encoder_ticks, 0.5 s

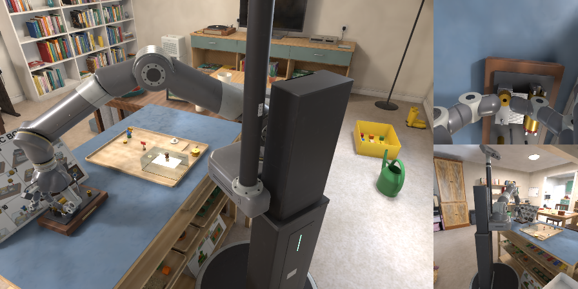R joints -69 53 -1 70 -17 67 10, 310 638 878, 0 0 -100, 77 64 0, 10, tips 0 -18 158, 30 104 173, 0 15 160, -30 106 171. Torso joints 746. Base. Camera -539 561 1566, 72 -45 -54, -53 -85 0
1260,2650,2034,2842,1855,2813,2156,10,0,-18,158,30,104,173,0,15,160,-30,106,171,746,0,0,2048

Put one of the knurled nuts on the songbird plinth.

1186,2652,1905,2854,1977,2807,2598,0,0,-20,158,30,105,173,0,14,161,-30,107,171,747,0,0,2048
